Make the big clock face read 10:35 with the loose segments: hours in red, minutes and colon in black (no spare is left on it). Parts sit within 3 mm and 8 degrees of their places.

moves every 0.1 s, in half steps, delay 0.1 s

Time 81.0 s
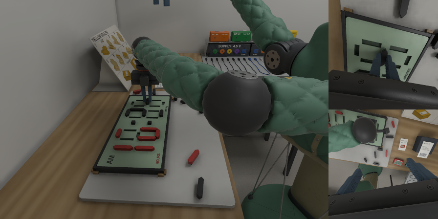C530 R495515464500600499466501594110e576482558 L478605445500600500600500492013e532546330

hold
hold
hold
L504500498500500500510
L504500500500500500508
L502498500
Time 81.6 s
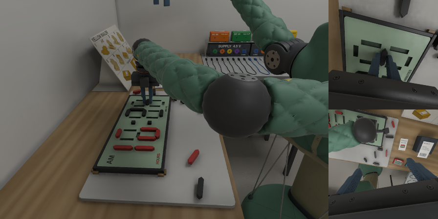C530 R495515464500600499466501594110e576482559 L478606445500600500600500492023e532547330

hold
L502494498
L504482498
L508468500
L528464510e500484514
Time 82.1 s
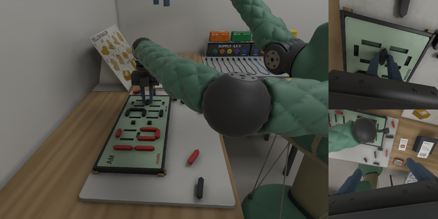C530 R495515464500600499466501594110e576482559 L478604445500600500600500492021e532547330

L554472523e500486514
L576482533e500490514
L589492539
L593496539
L591500539
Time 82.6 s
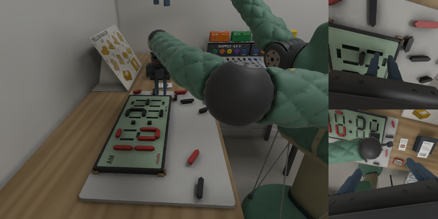C530 R495515464500600499466501594110e576482559 L495600453500600500600500492021e532542331

L578514533e496508526
L558526525e496512522
L532520512
L512506502
hold
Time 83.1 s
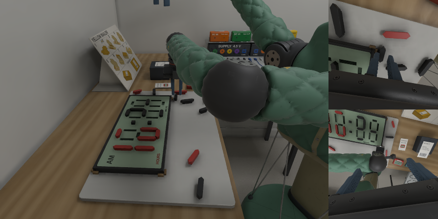C530 R495515464500600499466501594110e576482558 L509604459500600500600500492021e532542335

hold
hold
hold
L502496500
hold
L502496500
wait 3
L500504498
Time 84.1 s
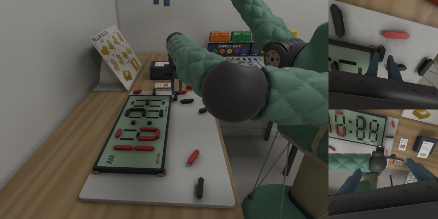C530 R495515464500600499466501594110e576482558 L509604460500600500600500492021e532542335

L498512496500502500500
L500514496
L502512498
L502508500
L502502500500500500479
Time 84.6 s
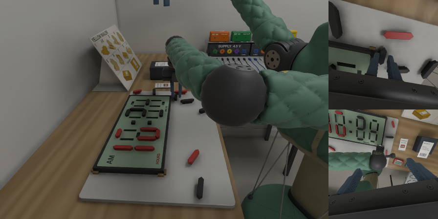C530 R495515464500600499466501594110e576482558 L509608459500600500600500491021e531544335

L502500500
L502500498
hold
hold
hold
L502478498
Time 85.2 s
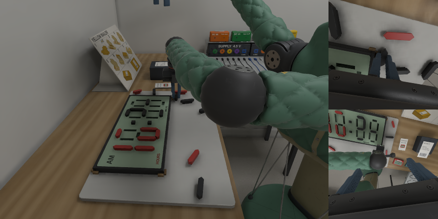C530 R495515464500600499466501594110e576482558 L509608459501600500600499491013e531545335

L500458496
L486448482
L469454462
L453470445500498500500e507490464
L447488439
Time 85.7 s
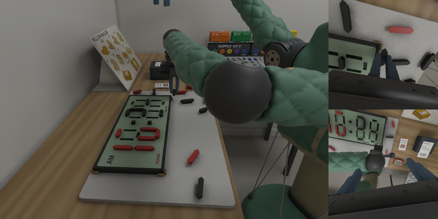C530 R495515464500600499466501594110e576482558 L505600455501600500600499491013e532542332

L453504445
L465514459
L482510480
L496502492
hold
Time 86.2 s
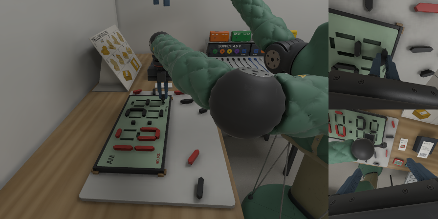C530 R495515464501600499466501594110e576482559 L494601444501600500600499492013e533542324

hold
L502508498
L502516498
L502518498
L502514500
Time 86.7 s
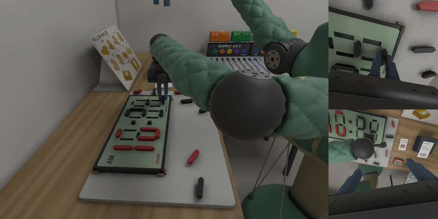C530 R495515464500600499466501594110e576482559 L494603444501600500600499492013e533544323

L502512500
L502510500
L502504498
hold
hold
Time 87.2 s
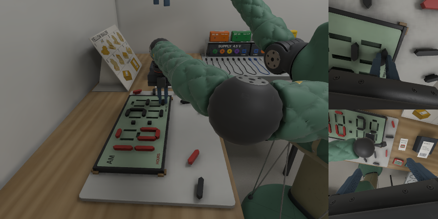C530 R495515464500600499466501594110e576482559 L494606444501600500600499492013e533546323

L502498498500500502511
hold
hold
hold
L504488500
L504474500
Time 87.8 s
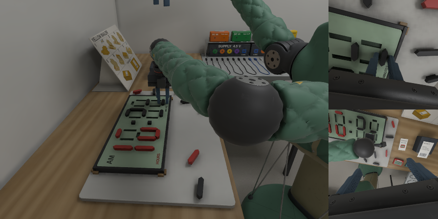C530 R495515464501600499466501594110e576482559 L494606444500600500600500492024e533546323

L518466502e502482506
L546468507500502500500
L576476513500504500500
L596488517500506500500
L602496520500506500500e498500512
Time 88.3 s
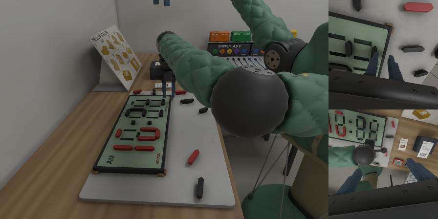C530 R495515464500600499466501594110e576482559 L503600445500600500600500491024e534541323

L606496522500506498500e498496514
L606496522500506498500e498494518
L606498522500506500500
L598508517500506500500
L580522515
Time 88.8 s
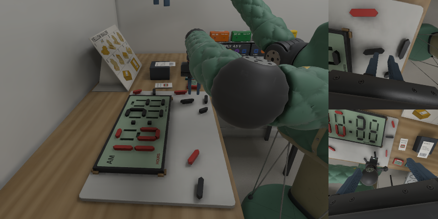C530 R495515464500600499466501594110e576482559 L530600451500600500599500485024e534538325

L550524509500504498500
L524512502
hold
L502498498
hold
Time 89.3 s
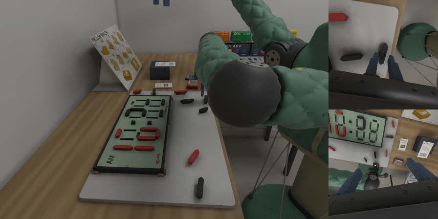C530 R495515464501600499466501594110e576482558 L541604453500600500598500482024e533540328

L502504500
L502518500
L502522500
L502514498
L502504498500500500476
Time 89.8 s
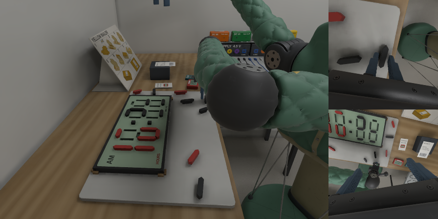C530 R495515464500600499466501594110e576482558 L541608453500600500598500482024e532542328

hold
L502500500
hold
hold
hold
L502478500e502488504
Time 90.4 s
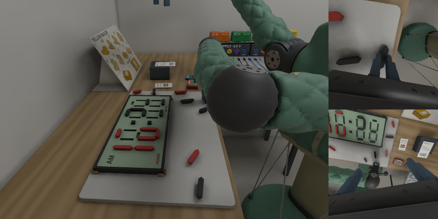C530 R495515464500600499466501594110e576482558 L541608453501600500598499482013e532543328

L500458498500502502500
L488450492500514502500
L474456486500526500500
L460472479500532500500
L452486477500536500500
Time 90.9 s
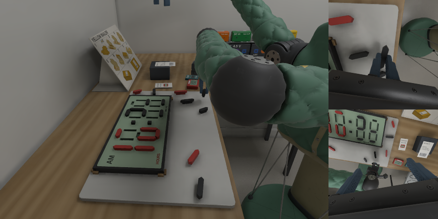C530 R495515464500600499466501594110e576482558 L537599452500600500595500470013e534539327

L450494475500538500500
L450496475500538500500
L450496475500536500500
L450496477500536500500e500516484
L450498477500538502500e500514486
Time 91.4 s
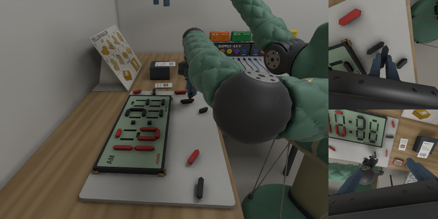C530 R495515464500600499466501594110e576482558 L523598445501600500580499440013e534543321

L450498475500538502500e500516486
L452498475500536500500e500518488
L450496475500538500500e500516490
L450496477500538500500
L450496477500536502500
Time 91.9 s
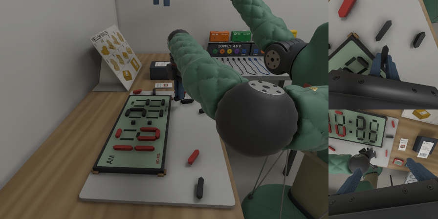C530 R495515464500600499466501594110e576482559 L510598439501600500555499416013e534545316

L452498475502536502500
L452498475502536500500
L450498475500538500500
L450498475500538502500e498510502
L450498475500536502500e498506504
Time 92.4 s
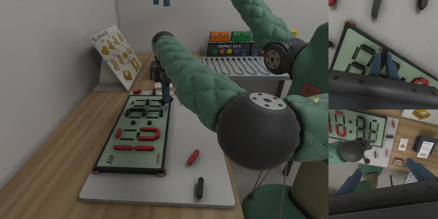C530 R495515464500600499466501594110e576482559 L496598433501600500523500403013e535549313

L452500477500536502500
L462506481500534500500
L470512486500530500500
L486508492500518500500
L496502496
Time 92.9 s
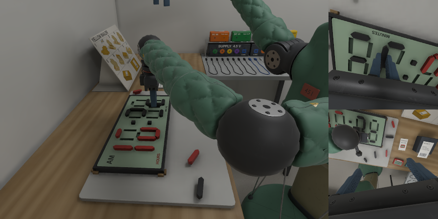C530 R495515464500600499466501594110e576482559 L485601428501600500494500400013e535551312

hold
L504496500500500502500
hold
L502498498
L502506498
